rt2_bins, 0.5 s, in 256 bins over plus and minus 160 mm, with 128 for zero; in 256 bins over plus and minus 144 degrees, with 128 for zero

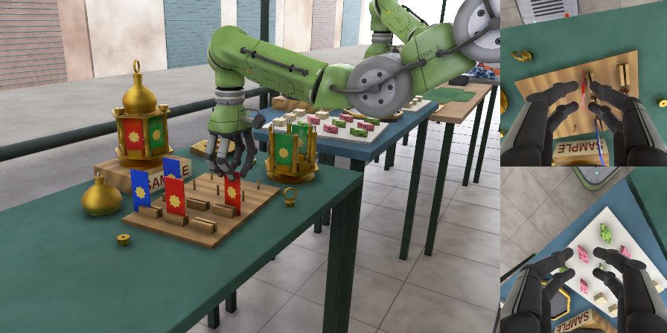R 392 -460 203, 0 0 -100, 61 79 0, 28, tips 19 -22 146, 18 22 146, -18 22 146, -18 -22 146. L 470 213 111, -1 -1 -100, 16 99 -1, 16, tips 19 16 146, 18 -16 146, -18 -15 146, -18 15 146. Base. Camera -38 878 422, 54 -77 -34, -82 -57 0

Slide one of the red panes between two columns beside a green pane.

0 128 128 128 128 128 128 197 128 128 128 128 128 128 128 128 128 128 128 128 128 128 122 128 128 128 226 128 130 130 128 124 131 128 122 131 128 134 131 128 128 128
